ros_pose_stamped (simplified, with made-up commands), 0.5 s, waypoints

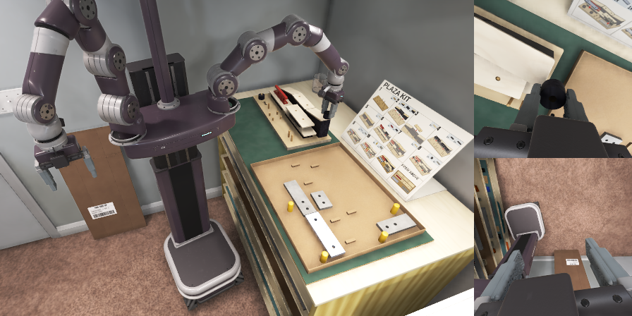R 249 -369 351, 0 0 -100, 0 -100 0, 94. L 161 668 183, 0 0 -100, 100 5 0, 37. Base. Camera 969 -222 919, -67 34 -66, 47 88 -2
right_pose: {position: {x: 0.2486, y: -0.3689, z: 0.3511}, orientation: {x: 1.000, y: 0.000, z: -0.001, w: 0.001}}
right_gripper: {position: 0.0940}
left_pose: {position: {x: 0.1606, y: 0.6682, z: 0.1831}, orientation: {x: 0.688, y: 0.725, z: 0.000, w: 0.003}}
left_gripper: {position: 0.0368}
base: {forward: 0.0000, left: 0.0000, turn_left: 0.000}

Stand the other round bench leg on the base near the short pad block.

right_pose: {position: {x: 0.2478, y: -0.3692, z: 0.3512}, orientation: {x: 1.000, y: 0.000, z: -0.001, w: 0.000}}
left_pose: {position: {x: -0.0243, y: 0.6314, z: 0.1587}, orientation: {x: 0.688, y: 0.725, z: -0.002, w: -0.001}}
left_gripper: {position: 0.0000}
